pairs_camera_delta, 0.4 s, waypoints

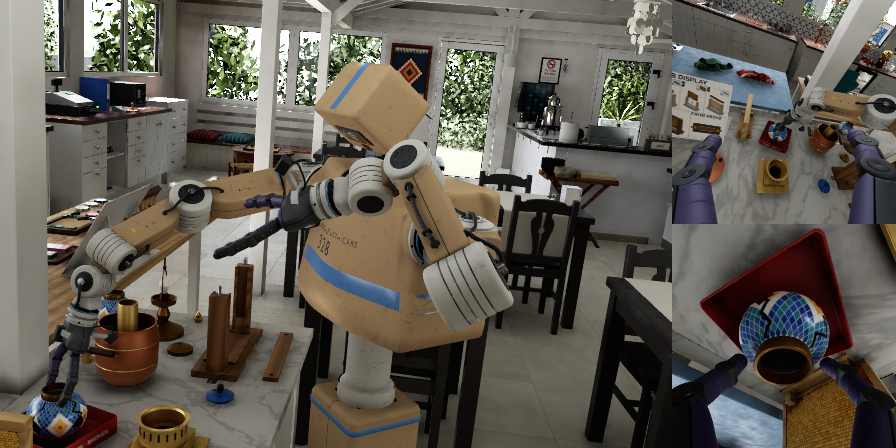R -565 336 1367, -33 94 4, 58 23 -78, 75, tips 0 -46 146, 0 45 146. L -159 4 1089, -89 25 38, 20 -54 82, 126, tips 0 75 146, 0 -74 147. Base. Camera 792, 8 -97 -22

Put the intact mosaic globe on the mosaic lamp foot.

R: position x=+1 y=-21 z=-4 grip=+1 thumb thumb_x=+0 thumb_y=+0 thumb_z=+0 index index_x=+0 index_y=+1 index_z=+0 | L: position x=+0 y=+0 z=+0 rotation rx=+0.0 ry=+0.0 rz=-0.1 | base forward=+0 left=+0 turn_left=+0.0
